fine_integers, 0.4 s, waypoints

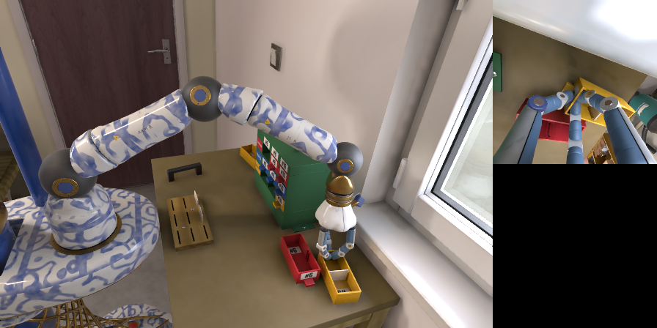R 623 -218 36, -1 -13 -99, -18 -98 13, 4, tips 0 -11 147, 8 6 147, -7 5 147. Base. Camera 242 -649 619, 28 80 -53, 95 -31 4
62308,-21759,3607,29985,-2711,51,414,0,-1138,14673,823,578,14677,-704,524,14726,0,0,0

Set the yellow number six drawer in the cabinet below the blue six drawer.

61429,-21448,8043,30080,-2585,49,14,0,579,13600,-1373,-816,13069,1609,-863,13009,-5,3,0
